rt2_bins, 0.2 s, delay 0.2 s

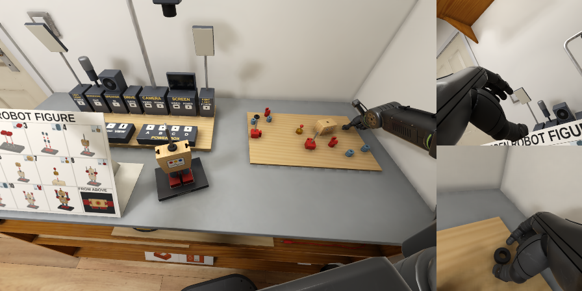R 557 -675 855, 39 15 -91, 36 -93 0, 22, tips 13 15 104, 13 63 105, 5 37 62, -8 33 55, -18 33 50. L 461 361 1183, 78 -19 -59, -62 -13 -77, 50, tips 13 -8 104, 17 -71 106, 3 -70 105, -11 -71 102, -23 -72 92. Base. Head -12 48. Camera 130 -17 1351, 65 -14 -74, -21 -98 0

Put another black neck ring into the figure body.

0 128 128 128 128 128 128 185 128 128 128 128 128 128 128 128 128 128 128 128 128 128 128 128 128 128 128 128 128 98 128 128 128 128 128 128 128 128 128 128 128 128 128 128 128 128 128 128 128 128
